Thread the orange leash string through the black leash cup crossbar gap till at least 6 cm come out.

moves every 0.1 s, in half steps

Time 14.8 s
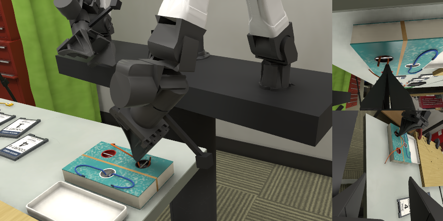C525 R455566463527557422447441439075 L474598393442574534445495416000

hold
hold
hold
hold
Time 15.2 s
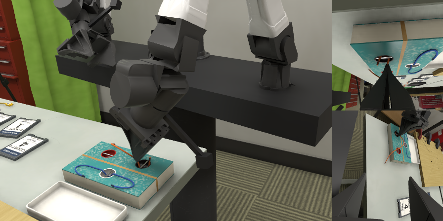C525 R455566463527557422447441439075 L474598393442574534445495416000

hold
hold
hold
hold
L491484493494502502512
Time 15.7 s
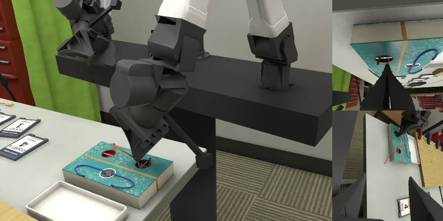C525 R455566463527557422447441439075 L474598393442574534445495417000

hold
hold
hold
L494484496494502502508
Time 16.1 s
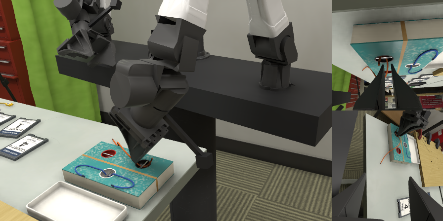C525 R455566463527557422447441439075 L474598393442574534445495416019

L504480500499502503500
L515478505502502504507
L523476508
L528478510502502504503
